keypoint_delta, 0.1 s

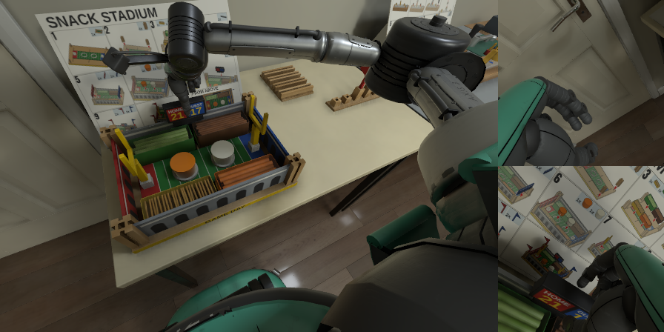R -138 333 404, -1 100 2, -42 -3 91, 23, tips 15 20 124, 15 73 125, 7 43 74, -10 40 66, -21 39 59. L -526 169 43, 2 100 -1, 43 -2 -90, 22, tips 15 -28 124, 24 -65 126, 6 -65 126, -10 -40 66, -21 -39 59. Base. Head -26 48. Camera 460, 5 82 56, 100 -7 0

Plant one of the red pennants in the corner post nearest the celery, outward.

R500480500502501496498500504t500500500i500500500m500500500r500500499l500500501 L500500500502500496498500504t500500500i500500500m500500500r500500500l500500500 B500500500
